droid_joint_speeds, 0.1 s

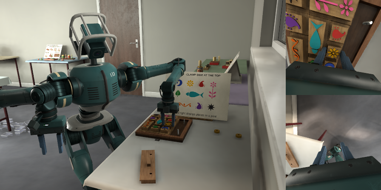R joints 111 69 -99 101 -81 99 -118, 430 -371 168, -1 0 -100, -50 -87 1, 46. L joints 113 69 -121 131 -90 77 1, 335 268 50, 0 -1 -100, 86 52 0, 46. Torso joints 258. Base. Camera 1231 -543 580, -78 56 -29, 60 80 -4

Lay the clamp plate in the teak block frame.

[0.00, 0.00, 0.00, 0.00, 0.00, 0.00, 0.00, 0.58, 0.16, -0.04, 0.20, -0.04, 0.28, 0.21, -0.02, 0.73, 0.000, 0.000, 0.000, 0.00]
